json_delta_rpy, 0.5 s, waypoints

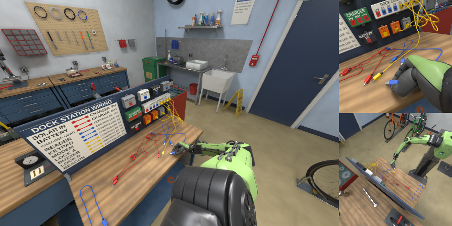R 323 -535 13, 51 56 -65, 71 -70 -4, 0, tips 14 36 123, 17 58 125, 7 44 64, -10 43 56. Base. Head -60 36. Camera 94 -76 741, 41 -70 -58, -86 -50 0

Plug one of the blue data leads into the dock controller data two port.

{"arm": {"position": {"x": -0.7, "y": -0.2, "z": -0.7}, "rotation": {"roll": -0.2, "pitch": 0.0, "yaw": -0.3}, "thumb": {"thumb_x": 1.6, "thumb_y": -2.8, "thumb_z": 0.3}, "index": {"index_x": -1.6, "index_y": 2.5, "index_z": -0.9}, "middle": {"middle_x": -0.5, "middle_y": 0.3, "middle_z": 5.2}, "ring": {"ring_x": 0.0, "ring_y": -1.2, "ring_z": 7.0}}}
